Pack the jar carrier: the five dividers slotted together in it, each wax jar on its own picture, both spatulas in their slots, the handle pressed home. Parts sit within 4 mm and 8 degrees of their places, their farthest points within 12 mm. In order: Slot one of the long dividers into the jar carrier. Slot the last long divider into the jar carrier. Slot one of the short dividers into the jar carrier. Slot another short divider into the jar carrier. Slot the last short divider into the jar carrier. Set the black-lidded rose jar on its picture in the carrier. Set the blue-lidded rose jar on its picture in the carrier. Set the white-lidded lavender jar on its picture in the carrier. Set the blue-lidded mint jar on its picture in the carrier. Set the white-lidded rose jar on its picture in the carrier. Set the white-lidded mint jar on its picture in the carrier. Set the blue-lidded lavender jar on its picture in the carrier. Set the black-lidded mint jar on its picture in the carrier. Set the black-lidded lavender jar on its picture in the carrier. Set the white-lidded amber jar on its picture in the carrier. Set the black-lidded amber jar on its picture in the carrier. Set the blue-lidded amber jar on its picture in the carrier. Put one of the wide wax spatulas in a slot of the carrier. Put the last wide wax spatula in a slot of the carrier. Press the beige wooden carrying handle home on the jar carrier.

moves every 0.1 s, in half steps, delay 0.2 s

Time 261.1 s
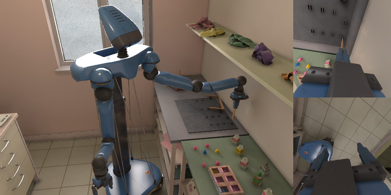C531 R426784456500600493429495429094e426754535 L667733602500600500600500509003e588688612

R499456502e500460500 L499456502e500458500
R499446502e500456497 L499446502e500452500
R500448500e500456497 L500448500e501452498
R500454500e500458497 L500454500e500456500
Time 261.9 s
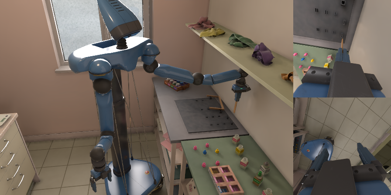C531 R426766456500600493429495429094e426738534 L667715602500600500600500509003e589672612

R499460502e500460500 L499462502e500460500
R499460502e500460500 L500462500e500460500
R500460500e500460500 L500460500e500460500
R500462500e500460500 L498460499e500460500
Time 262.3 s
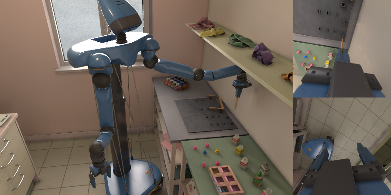C531 R426758456500600493429495429094e426729534 L667707602500600500600500509003e589663612

R500472500e499460504 L498470499e500464500
R500484500e499472504 L500484500e500476500
hold
hold
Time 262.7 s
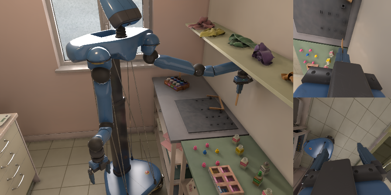C531 R426750456500600493429495429094e426720535 L667699602500600500600500509003e589654612

R500498500 L500498500
hold
hold
B498501500
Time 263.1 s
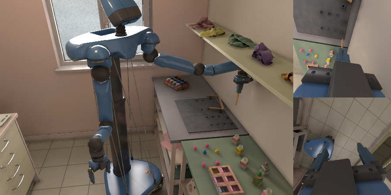C531 R426749456500600493429495429094e426719535 L667699602500600500600500509003e588654612

B493506500
B486512500
B478518500
B471523500
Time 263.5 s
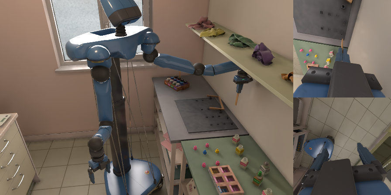C531 R426750457500600493429495429094e425719536 L666699603500600500600500509003e588654613

B466528500
B464530500
B463531500
B463530500
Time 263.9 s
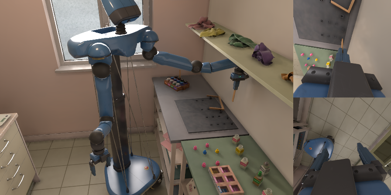C531 R424749472500600493429495429094e424719551 L665699618500600500600500509003e587654628

B465528500
B469525500
B474522500
B479517500
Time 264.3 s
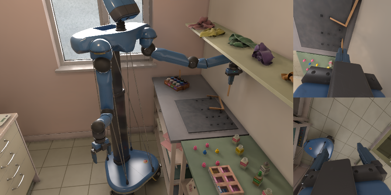C531 R422749494500600493429495429094e422719573 L663699640500600500600500509003e585654649

B486511500
B494505500
hold
hold
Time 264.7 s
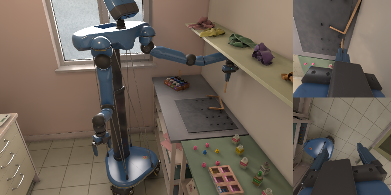C531 R421749507500600493429495429094e420719585 L661698653500600499600500509003e583654662

hold
hold
hold
L496502520 B500500500
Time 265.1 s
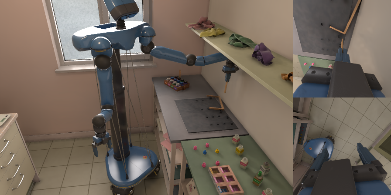C531 R421750505500600493429495429094e421719585 L662699651500600500600500509003e583654662

L495506535
L495510557500498500500
L491514581500496500500
L489518599500492500500
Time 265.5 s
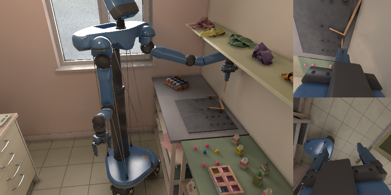C531 R421749506500600493429495429094e421719585 L661699656500600500600500509003e583656664

L487520608500490500500
L487518608500490500500
L484518605502488501500
L481518603502488501500
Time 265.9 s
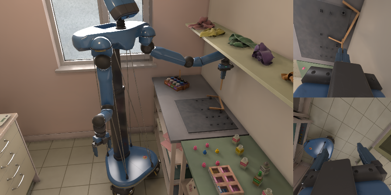C531 R421749506500600493429495429094e421719585 L659703676500600500599500514003e581663674

L479518602500490500500
L476518602500490500500
L472520601500488500500
L469520601501488498500
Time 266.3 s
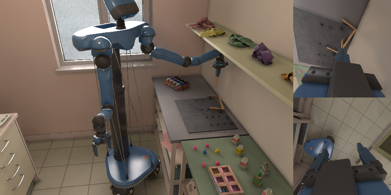C531 R421749506500600493429495429094e421719585 L655707699500600500597500522003e578666686

L465518600501490498500
L460518599502490501500
L459518598502490501500
L456520596500488500500
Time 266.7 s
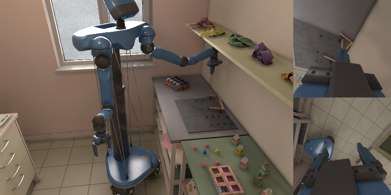C531 R421749506500600493429495429094e421719585 L648712721500600500595500531003e574670697

L453520593500488500500
L448518592500490500500
L445518589500490500500
L444518588500488500500
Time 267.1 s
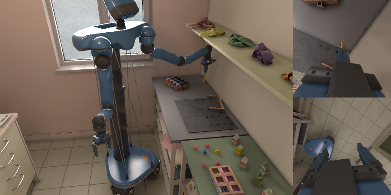C531 R421749506500600493429495429094e421719585 L638716742500600500592500539003e568672708

L439518587502488501500
L438518586502490501500
L437520583500490500500
L441520576500490500500
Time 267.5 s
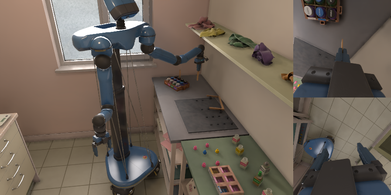C531 R421749506500600493429495429094e421719585 L626720762500600500589500546003e561674717

L449520566500492500500
L460518555
L469518542
L480518525
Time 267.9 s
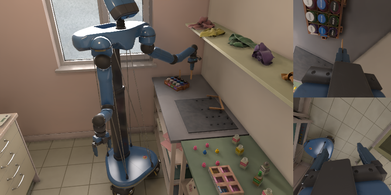C531 R421749506500600493429495429094e421719585 L613725779500600499585501552003e555674726

L489514514
L496506505
L500502500
hold
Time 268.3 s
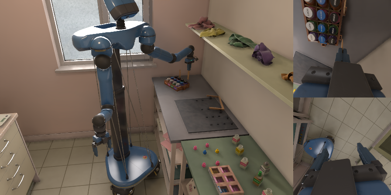C531 R421749506500600493429495429094e421719585 L608729786500600499585501553003e552673729

hold
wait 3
L493504499501498498500
L486510499
L485514496
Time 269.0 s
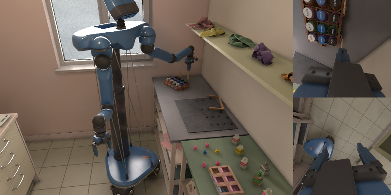C531 R421749506500600493429495429094e421719585 L608729786500600500585500553003e552673729

L489512494
L493512496
L497512500
L500514500
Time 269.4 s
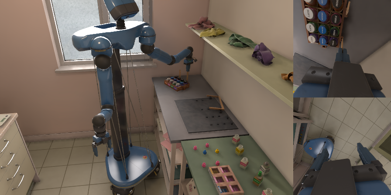C531 R421749506500600493429495429094e421719585 L605732785500600500585500553003e550678728

L500518500
L500528500
L500534500
L500532500
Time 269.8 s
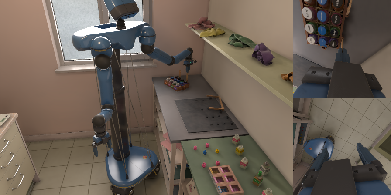C531 R421749506500600493429495429094e421719585 L605735785500600500585500553003e549678727

L500526500
L500518500
L500510500500500500517
L500504500
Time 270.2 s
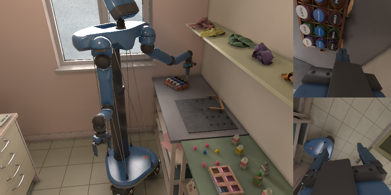C531 R421749506500600493429495429094e421719585 L605742785500600500585500553003e550678727

hold
hold
hold
hold
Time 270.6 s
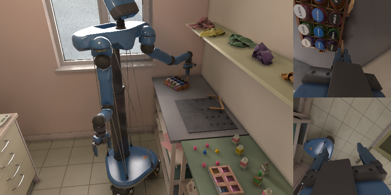C531 R421749506500600493429495429094e421719585 L605743785500600500585500553017e550678728

hold
hold
hold
hold
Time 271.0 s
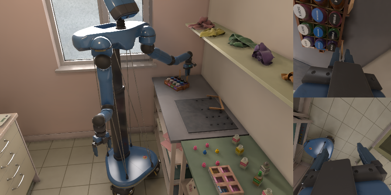C531 R421749506500600493429495429094e421719585 L605744785500600500585500553020e550678728

hold
hold
hold
hold
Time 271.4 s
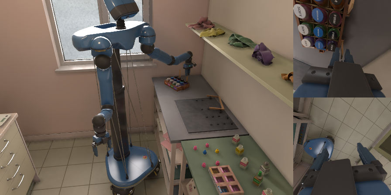C531 R421749506500600493429495429094e421719585 L605743785500600500585500553020e550678728

hold
L500484500
L500468500
L500458497
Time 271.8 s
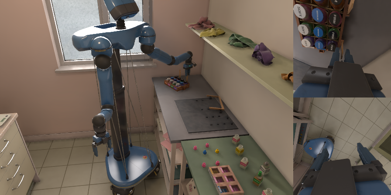C531 R421749506500600493429495429094e421719585 L605743785500600500585500553020e550678728

L502456491500500500514
L511462473
L522474451
L532484426500502500500
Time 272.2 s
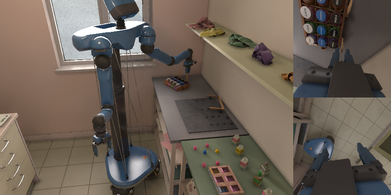C531 R421749506500600493429495429094e421719585 L605735784501600500585499553020e549679727

L539490408500506500500
L542494400499506502500
L545496400499504502500
L544498402500504500500
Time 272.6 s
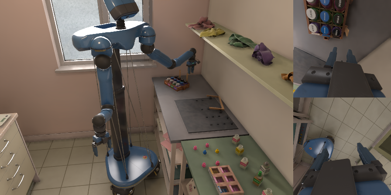C531 R421749506500600493429495429094e421719585 L612731769501600501586499552034e551685718

L542500400500506500500
L542500400500506500500
L544500402500506500500
L544500402498506499500
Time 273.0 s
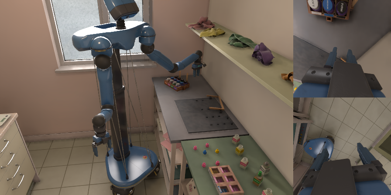C531 R421749506500600493429495429094e421719585 L622730747500600501588500548034e555690707

L544500402498504499500
L542500400499504502500
L544498399500506500500
L544498402498506499500
